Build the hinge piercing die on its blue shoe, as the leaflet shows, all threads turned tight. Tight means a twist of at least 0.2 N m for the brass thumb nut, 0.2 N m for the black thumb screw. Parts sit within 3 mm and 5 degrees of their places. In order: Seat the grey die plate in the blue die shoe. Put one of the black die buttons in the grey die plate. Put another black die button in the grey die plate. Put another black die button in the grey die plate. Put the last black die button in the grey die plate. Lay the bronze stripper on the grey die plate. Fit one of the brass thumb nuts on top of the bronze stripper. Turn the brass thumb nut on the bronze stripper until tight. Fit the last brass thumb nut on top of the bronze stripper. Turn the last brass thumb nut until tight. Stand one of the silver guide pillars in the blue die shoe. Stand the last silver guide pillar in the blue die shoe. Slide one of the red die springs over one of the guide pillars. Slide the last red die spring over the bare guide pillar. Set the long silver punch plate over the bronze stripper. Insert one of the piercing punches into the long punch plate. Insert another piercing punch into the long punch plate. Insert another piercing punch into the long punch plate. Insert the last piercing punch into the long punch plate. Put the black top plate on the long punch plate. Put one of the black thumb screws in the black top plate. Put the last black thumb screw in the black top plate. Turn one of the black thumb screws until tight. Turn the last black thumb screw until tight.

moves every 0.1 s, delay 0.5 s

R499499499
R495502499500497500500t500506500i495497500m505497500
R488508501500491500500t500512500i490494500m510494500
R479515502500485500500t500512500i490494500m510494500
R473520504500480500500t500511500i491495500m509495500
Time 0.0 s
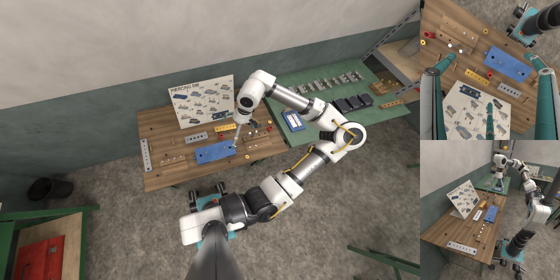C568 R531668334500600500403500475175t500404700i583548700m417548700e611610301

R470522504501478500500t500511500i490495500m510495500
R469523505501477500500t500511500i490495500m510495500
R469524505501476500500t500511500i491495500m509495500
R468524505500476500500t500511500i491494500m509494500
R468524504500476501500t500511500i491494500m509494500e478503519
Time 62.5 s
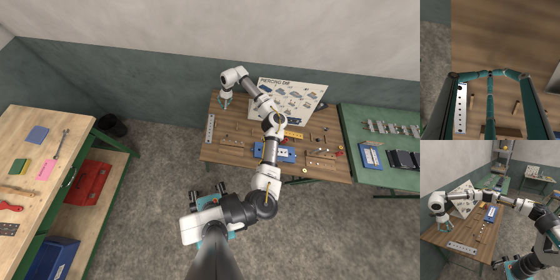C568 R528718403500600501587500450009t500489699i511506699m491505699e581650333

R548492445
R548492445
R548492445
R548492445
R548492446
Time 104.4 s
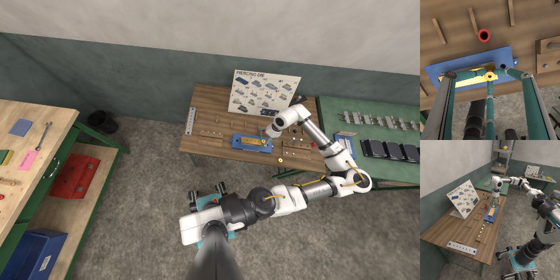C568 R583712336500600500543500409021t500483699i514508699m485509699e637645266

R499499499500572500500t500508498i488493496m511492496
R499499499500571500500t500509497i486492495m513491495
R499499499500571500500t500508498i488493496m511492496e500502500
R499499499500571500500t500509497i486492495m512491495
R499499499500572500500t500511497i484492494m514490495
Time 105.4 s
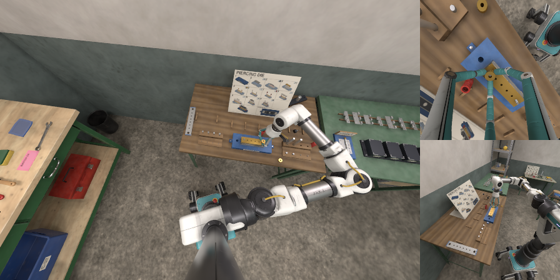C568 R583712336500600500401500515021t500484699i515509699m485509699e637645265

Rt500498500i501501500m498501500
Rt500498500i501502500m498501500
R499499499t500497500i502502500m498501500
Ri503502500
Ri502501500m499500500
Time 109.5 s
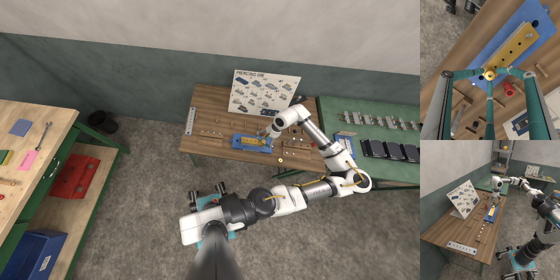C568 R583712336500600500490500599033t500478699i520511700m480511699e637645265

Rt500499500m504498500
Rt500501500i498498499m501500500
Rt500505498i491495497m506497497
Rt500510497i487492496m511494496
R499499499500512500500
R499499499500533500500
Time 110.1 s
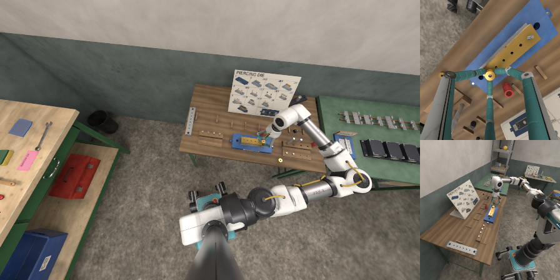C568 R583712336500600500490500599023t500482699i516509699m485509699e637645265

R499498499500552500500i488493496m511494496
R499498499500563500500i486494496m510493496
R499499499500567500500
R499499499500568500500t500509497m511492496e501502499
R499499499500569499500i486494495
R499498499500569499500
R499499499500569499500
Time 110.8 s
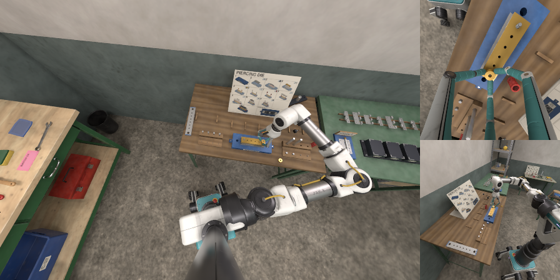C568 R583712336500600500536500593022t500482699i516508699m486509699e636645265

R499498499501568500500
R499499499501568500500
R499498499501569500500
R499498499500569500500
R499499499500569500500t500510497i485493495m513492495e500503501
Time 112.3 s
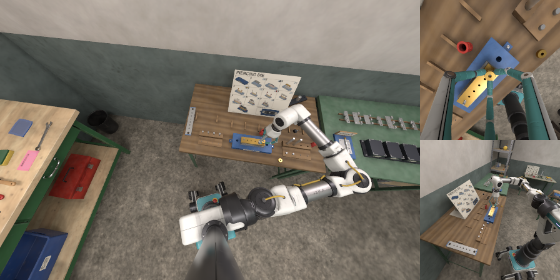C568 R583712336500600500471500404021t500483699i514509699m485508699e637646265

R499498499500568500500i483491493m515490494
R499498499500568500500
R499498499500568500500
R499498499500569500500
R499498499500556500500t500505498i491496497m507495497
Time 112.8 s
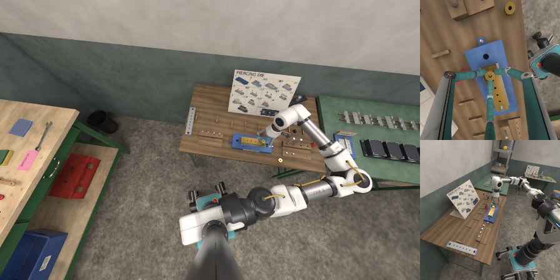C568 R583712336500600500404500472021t500483698i515509699m485509699e637645265

Rt500501500i500500501m501500500
R499498499500513500500t500499500i501501500m499501500
Rt500499500i501501500m498501500
R499499499t500498500i501501499m498501500
Rt500498500i502501500m498501500
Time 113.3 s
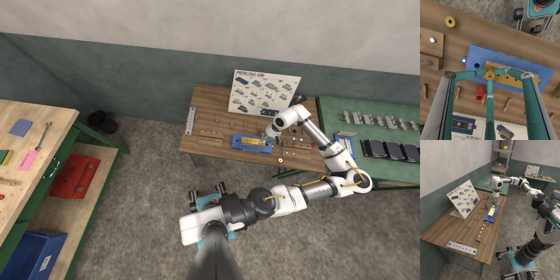C568 R583712336500600500420500560022t500482699i515509699m486509699e637645265

hold
Ri502501500m498501500
R499499498500496500500t500499500i501501500m498501500
R499499498500477500500t500498500i501501500
R499498499500456500500
R499498499500440500500
R499498499500434500500e501503500
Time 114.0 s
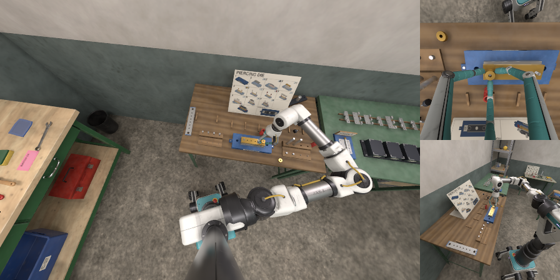C568 R583712336500600500423500564029t500479699i519510700m483511699e637645265

R499499499500432500500
R499499499501432500500
R499499499501432500500
R499498499501432500500
R500498499500432500500
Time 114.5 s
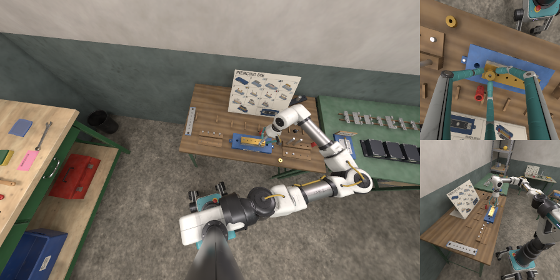C568 R583712336500600500401500511033t500477699i520511700m481512699e637645265

R500498499500431500500
R499499499500431500500
R499499499500431500500
R499499498500432500500e501502499
R499498499501432500500
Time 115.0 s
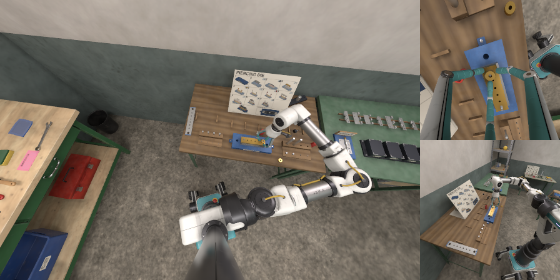C568 R583712337500600500436500423033t500477699i520511700m481512699e636645265

R499498499501432500500
R499498499500431500500
R499499498500431500500
R499499499500431500500
R499499499500432500500
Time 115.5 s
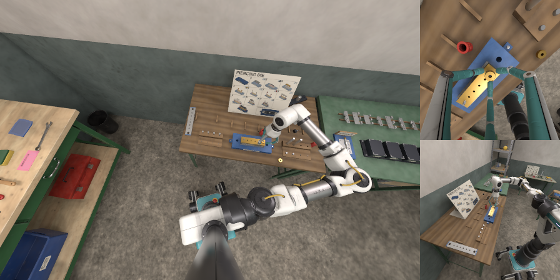C568 R583712336500600499529499404033t500477699i520511700m481512699e636646266

R499498499500432500500
R499499499500432500500e501503499
R499498499500431500500
R499498499500431500500
R499499498500431500500
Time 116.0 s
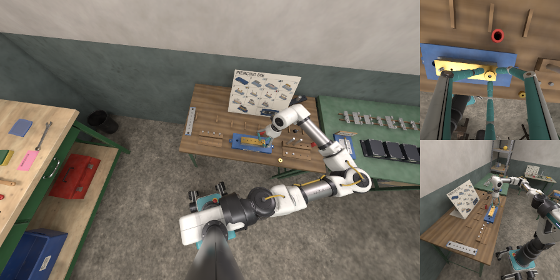C568 R583712336500600500593500463033t500477699i520511700m481512699e636645266

R499499499500432500500
R500499498500432500500
R500498499500432500500
R499499499500435500500
R499498499500453500500
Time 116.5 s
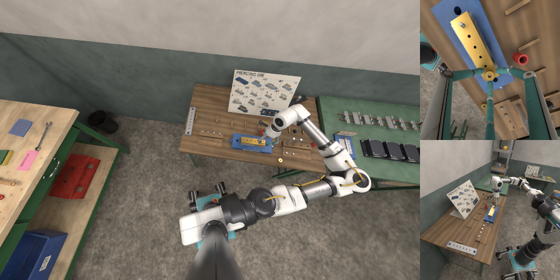C568 R583712336501600500576499565033t500477699i520511700m481512699e637646266

hold
R499498499500491500500
R499499499t500501500i498499500m502499500
Rt500504500i496497500m504497500
hold
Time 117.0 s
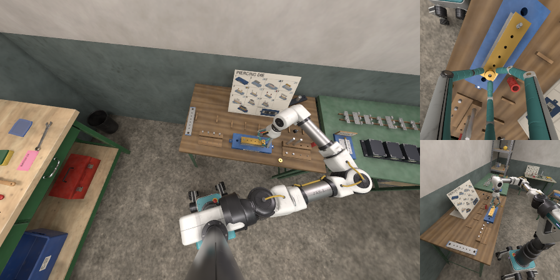C568 R583712336500600501500499600033t500477699i520511700m481512699e637645265

Rt500503500i496498500m503497500
Rt500499501i499500500m504498501
Rm500500501
Rt500504499i493496498m505497498
Rt500509497i488493496m511494495
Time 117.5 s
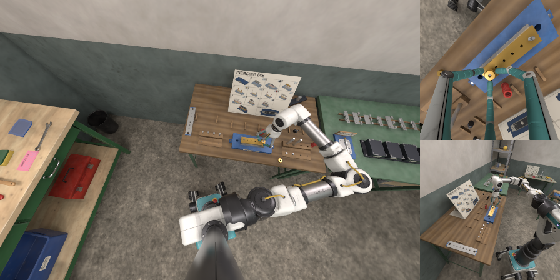C568 R583712336500600500486500599026t500480699i517509700m484509699e637645265

Rt500511496i485491494m514492494
Ri485492494
R499498498500503500500t500510497m513492495
R499498498500522500500i484492494
R499498498500543500500m514491494
R499498499500560500500e501503500
R499498499500566500500
R499498499500568500500
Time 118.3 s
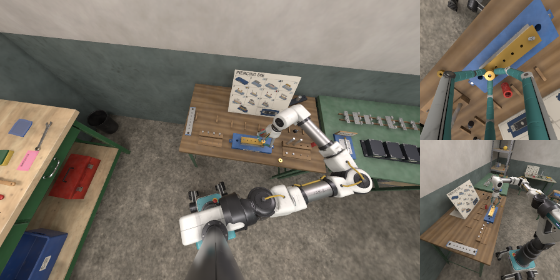C568 R583712336500600500488500599022t500482699i515508699m486509699e637645265

R499498499500568500500
R499498499500569500500
R499498499500569500500
R499498499500569500500
R499498499500568500500t500508497i487494495m512493495
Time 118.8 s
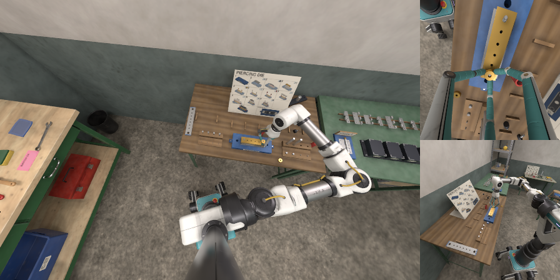C568 R583712336500600500559500581021t500482699i515508699m486508699e636646265

R499498499500568499500t500506498i489495496m510494496
R499498499500569499500e501501499
R499498499500569499500
R499498499501569500500
R499498499501569500500
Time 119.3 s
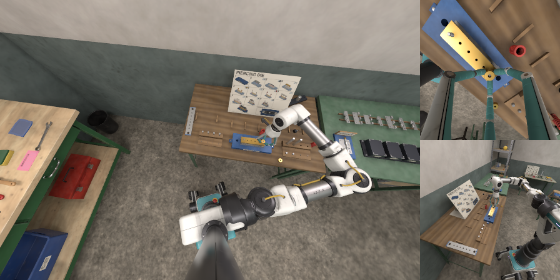C568 R583713336500600500599500485022t500482698i514509699m485508699e636645265

R499498499501569500500
R499498500500568500500t500507498i488493495m513493495
R499498500500568500500t500509498i486492495m515492495e501504500
R499498500500569500500t500510497i485491494m516491494
R499498499500569500500
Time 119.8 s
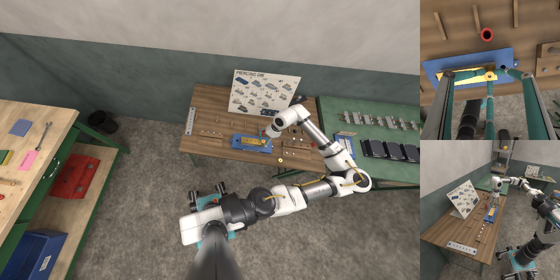C568 R583712336500600500550500414022t500482698i514509699m485508699e636645265

R499498499500569500500i484491494
R500498499500568500500
R500498499500568499500
R500498499500569499500
R499498499500569500500
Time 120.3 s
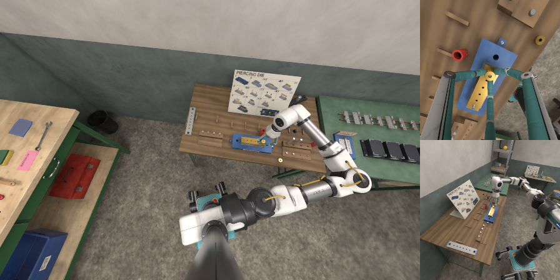C568 R583713336500600500455500411021t500483698i515509699m486509699e637646265

R500498499500569500500
R500498499500569500500
R500498499500565500500t500506499i488494496m511493496
R499498499500545500500t500502500i496498499m504497499
R500498499500522500500t500499500i500501500m499500500
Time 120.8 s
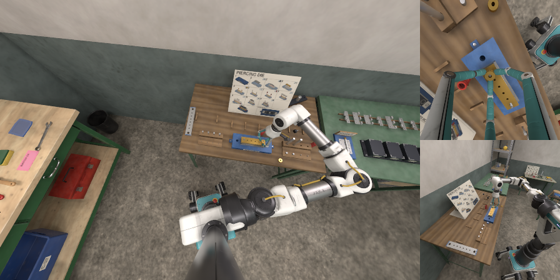C568 R583713336500600500401500488021t500483698i515509699m486509699e637645265

Ri501501500m499501500
R499498499500500500500t500498500i501501500m498501500
Rt500498500i501501500m498501500
hold
Rt500500499
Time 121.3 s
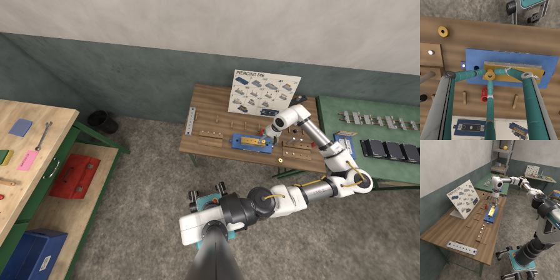C568 R583712336500600500421500561025t500481699i517510700m485510699e637645265

Rt500499500i501501500m498501500
R499499498500488500500i502501500m497500500
R499499499500467500500t500498501e501503499
R499499499500448500500
R499499499500437500500
R499499499500434500500
R499498498500433500500
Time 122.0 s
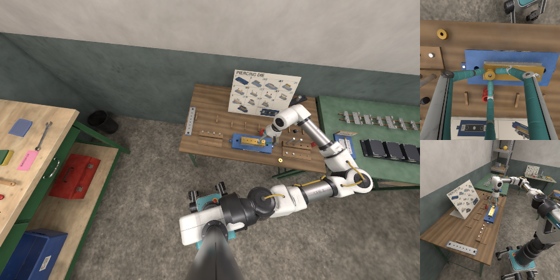C568 R583712336500600500419500559031t500479699i519511700m482512700e637645265

R499498499500433500500
R499498499500432500500
R499499499501432500500
R499499499501432500500e501502498
R500499498500432500500
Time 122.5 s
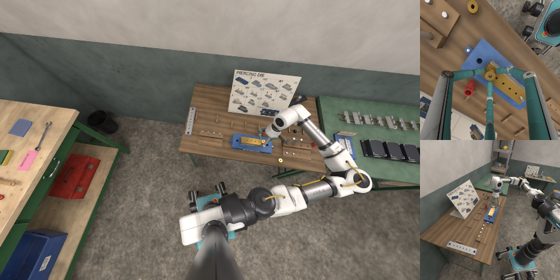C568 R583712336500600500402500479033t500478699i520512700m480511700e637645265

R499498499500432500500
R499499499500433500500
R499498499500433500500
R499498499500433500500
R499498499500432500500
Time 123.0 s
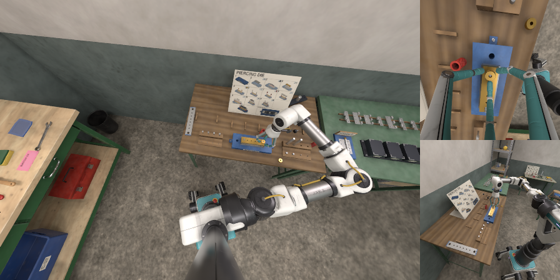C568 R583712336500600500463500407033t500478699i520512700m480511700e637645265

R499499499500432500500
R499499499500432500500
R500499499500432500500e502501497
R500499499500432501500
R499498499500433501500
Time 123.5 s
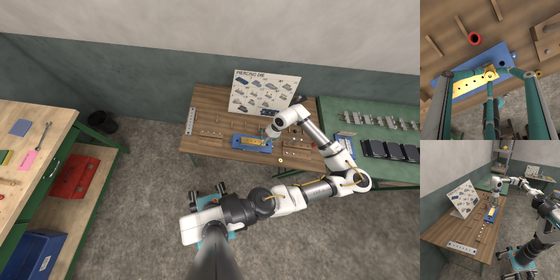C568 R583712336500600499564499423033t500478699i520512700m480511700e636645266

R499498498500433500500
R499499498500433500500
R499499499500432500500
R499499499500432500500e501501498
R499498499500432500500
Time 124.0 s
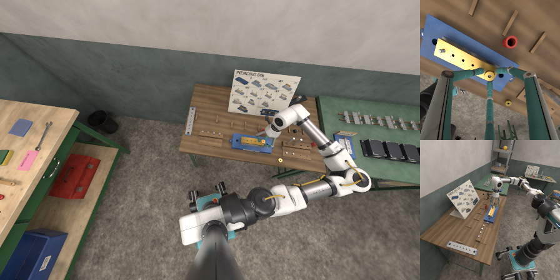C568 R583713337500600500600500500033t500478699i520512700m480511700e636646266

R499498499500432500500
R499498499500432500500
R499499499500444500500
R499499499500465500500
hold
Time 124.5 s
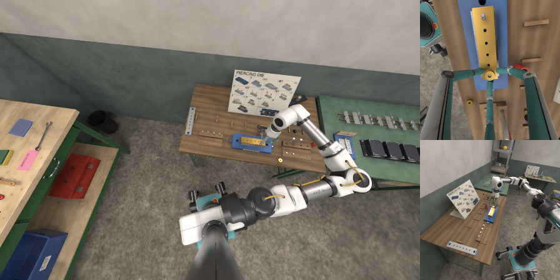C568 R583713336500600500556500583033t500478699i520512700m480511700e636645265

hold
Rt500504501i495497500m505498500
hold
Rt500505500i495497500m504498500
Rt500502500i495497500m504497500
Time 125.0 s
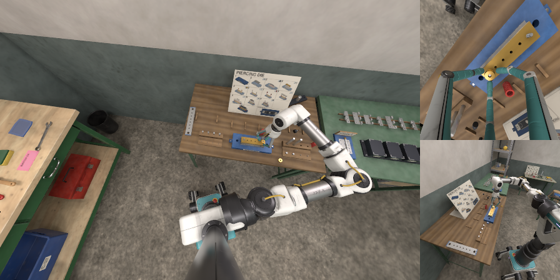C568 R583713336500600500490500600033t500478699i520512700m480511700e637645265

Ri499499500m505497500
Rt500504499i496497499m503498499
Rt500509497i490494496m508495496
Rt500511496i487492495m511494495
R499499499500512500500
R500498499500533500500
R499498499500552500500e501503499
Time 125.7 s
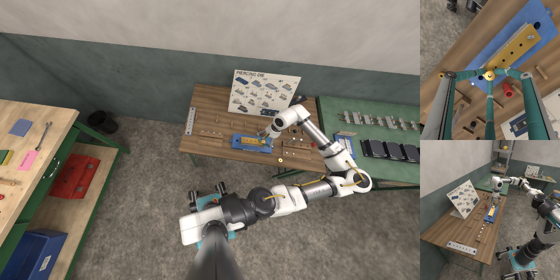C568 R583713336500600500490500599022t500482700i515509700m485509699e637645265

R499498499500563500500i487494495m510493496
R499498499500567500500
R499498499500568500500
R499498499500569500500
R499498499501569499500
R499498499501569499500
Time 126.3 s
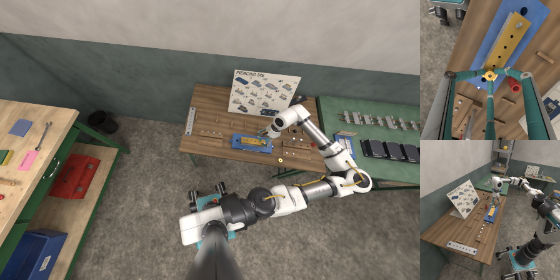C568 R583712336500600500536500593021t500483699i515508700m486509699e637645265

R499498499500568499500
R499498499500568500500
R499498499500569500500e501502500
R499498499501569500500
R499498499501569500500
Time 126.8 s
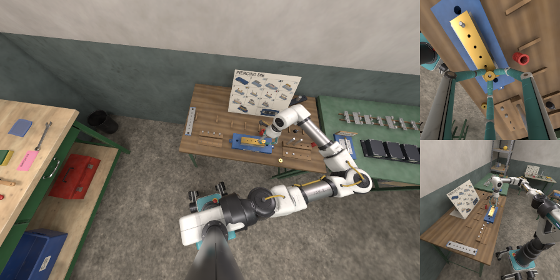C568 R583712336501600500599499511021t500483699i514509700m486509699e637645265

R500498499500569500500
R500498499500569500500
R500498499500569500500
R499498499500568499500
R499498499500568499500t500510497i487492495m513491495
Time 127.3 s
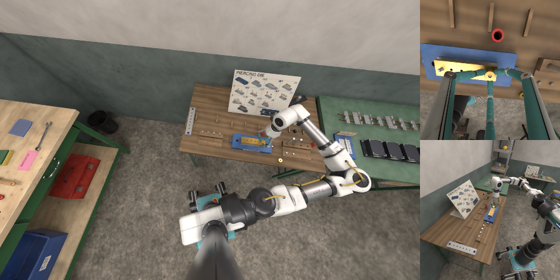C568 R583713336500600500571500430021t500483699i514509700m485509699e636646266

R499498499500568500500t500511497i485491494m514490494e500502500
R499498499500569500500t500510497i487492495m512491495
R500498499500569500500t500508498i488492496m511492496
R499498499500569500500
R499498499500569500500t500509498i487492495
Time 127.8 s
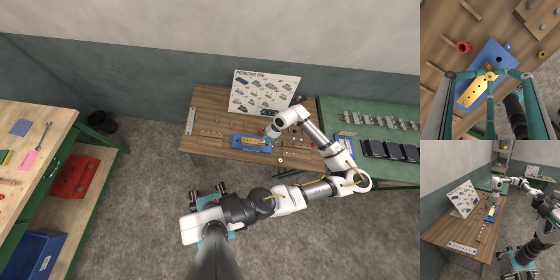C568 R583713336500600500480500402021t500483699i514509700m485509699e636645266

R499498499500568500500t500510497i485491494m513490495
R500498499500568500500t500508497i487493495m510492496
R500498499500568499500
R500498499500569499500e501501499
R499498499500556500500t500504499i493496498m505496498
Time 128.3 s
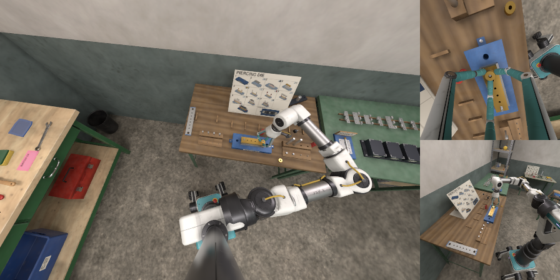C568 R583713336500600500407500463021t500483699i515509700m486509699e637645265

Rt500500501i500499500m500499500
R499498499500513500500t500499500i501500500m499500500
Rt500499500i501501500m498501500
Rt500498500i501502500m498501500
Rt500497500i502502500m498501500
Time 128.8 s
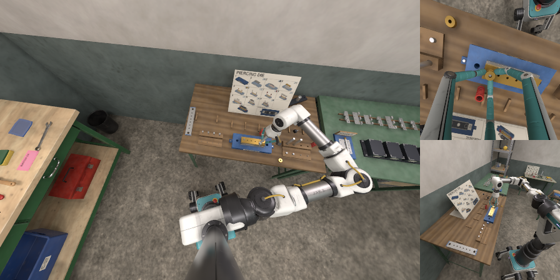C568 R583713336500600500416500555022t500483699i515509700m486509699e637645265

Rt500497500m497501500
Ri502501500
R499499499500496500500i501501499
R499499498500478500500i501500499
R499499499500456500500m499500500
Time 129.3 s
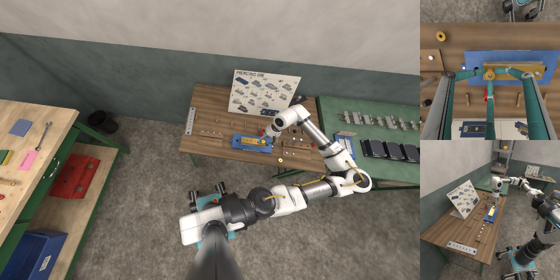C568 R583713336500600500423500564028t500480700i518511700m483510699e637645265

R500498499500440500500
R500498499500434500500
R499498499500432500500
R499499498500432500500e502504498
R499499499500432500500
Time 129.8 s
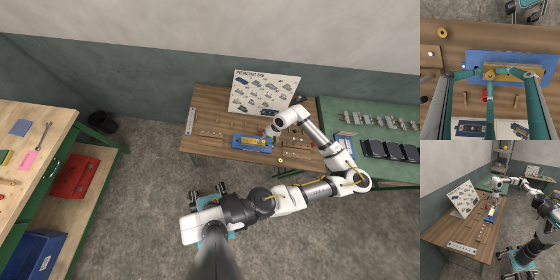C568 R583713336500600500408500539032t500478700i520511699m481511699e637645265

R499499499500432500500
R499499499500431500500
R499499499500431500500
R499498499500431500500
R499498499500432501500
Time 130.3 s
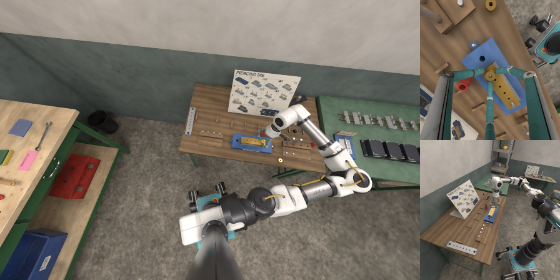C568 R583713336500600500411500454033t500478700i520511699m480511699e637646265

R499498499500432501500
R499499498500432501500
R499499498501431500500
R499499498501431500500
R499498499501431500500
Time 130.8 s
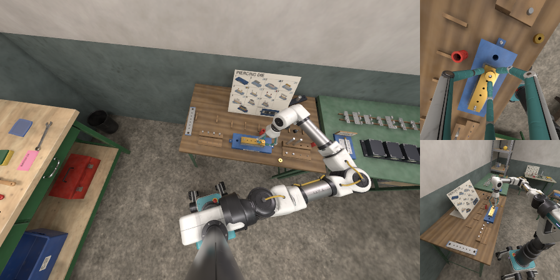C568 R583713336500600499490499400033t500478700i520511699m480511699e636646266

R499498499500432500500e501502499
R499498499500432500500
R499499499500431500500
R499499499500431500500
R499499499500431500500
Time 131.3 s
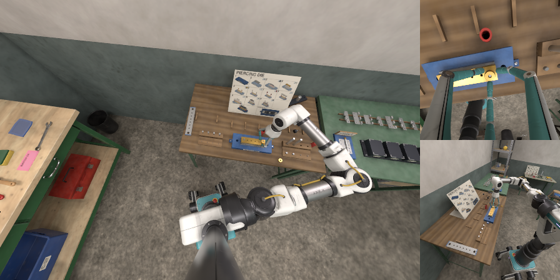C568 R583713336500600500584500445033t500478700i520511699m480511699e637645265

R499498499500432500500
R500498499500432500500
R500498499500432500500e501501498
R499499499500431500500
R499499499500431500500
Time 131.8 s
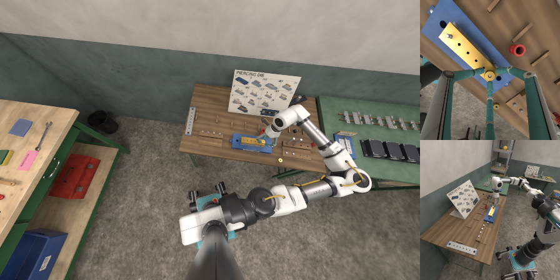C568 R583713336500600500595500531033t500478700i520511699m480511699e637645265

R499499499500435500500
R499498498500454500500
R499498498500475500500
hold
R499499499t500503500i498499500m502499500
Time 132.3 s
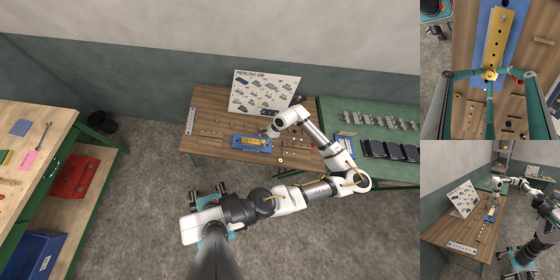C568 R583713336500600500517500599033t500478700i520511699m480511699e637645265

Rt500505500i496498500m504498500
Rt500505500i496498500m504498500
Rt500505500i496498500m504498500
Rt500500499i496498500m504498500
Rt500503499i498499499m502499499
